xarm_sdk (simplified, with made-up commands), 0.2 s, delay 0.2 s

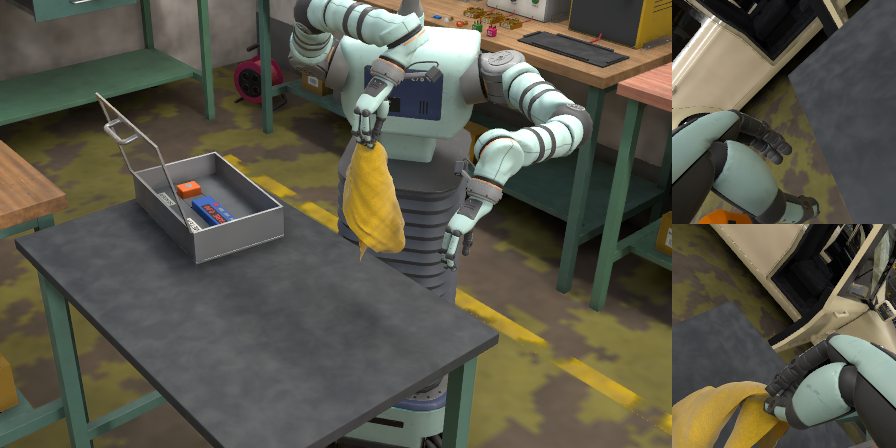R 590 18 1193, 0 0 -100, 85 -53 0, 0, tips 13 33 104, 19 44 105, 3 44 104. L 681 204 1021, 0 0 -100, -91 41 0, 46, tips 13 -10 105, 18 -69 105, 3 -69 106. Base. Camera 2043 290 1865, -84 -20 -50, -23 97 1
right.set_servo_cartesian([590.5, 17.7, 1192.7, -180.0, 0.0, 58.0])
right.set_gripper_position(0)
right.move_thumb(12.9, 33.1, 103.7)
right.move_index(18.7, 44.2, 105.2)
right.move_middle(3.5, 43.8, 104.4)
left.set_servo_cartesian([681.1, 204.4, 1021.5, -180.0, 0.0, -114.0])
left.set_gripper_position(484)
left.move_thumb(12.9, -10.1, 104.6)
left.move_index(17.6, -68.5, 105.4)
left.move_middle(3.2, -68.8, 105.6)
base.move(0.0, 0.0, 0.0)

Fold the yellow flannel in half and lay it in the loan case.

right.set_servo_cartesian([589.3, 15.9, 1193.7, -180.0, -0.2, 58.0])
right.move_thumb(14.0, 42.0, 100.6)
right.move_index(17.5, 37.0, 102.3)
right.move_middle(3.7, 42.1, 103.3)
left.set_servo_cartesian([680.1, 202.8, 1022.7, -179.9, 0.1, -114.0])
left.set_gripper_position(487)
left.move_thumb(13.2, -10.1, 104.6)
left.move_index(18.0, -69.1, 105.3)
left.move_middle(3.3, -69.0, 105.6)
base.move(0.0, -0.1, 0.0)
